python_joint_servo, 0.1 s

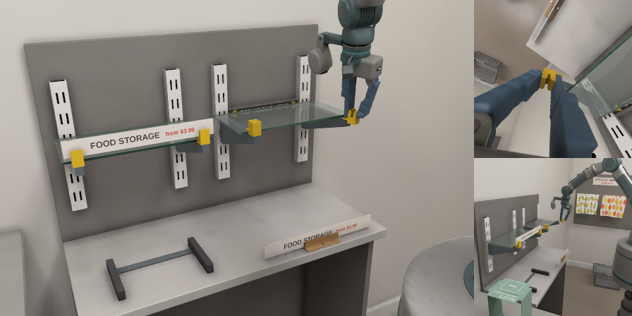R joints -6 34 92 -6 43 57, 665 53 310, 20 -5 -98, 71 69 11, 21. Torso joints 257. Base. Camera -379 381 602, 93 -3 -36, -5 -100 -2
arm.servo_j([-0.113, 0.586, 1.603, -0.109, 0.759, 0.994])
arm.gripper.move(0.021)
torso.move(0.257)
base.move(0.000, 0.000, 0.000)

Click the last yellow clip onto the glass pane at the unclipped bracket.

arm.servo_j([-0.127, 0.677, 1.375, -0.160, 0.970, 1.251])
arm.gripper.move(0.000)
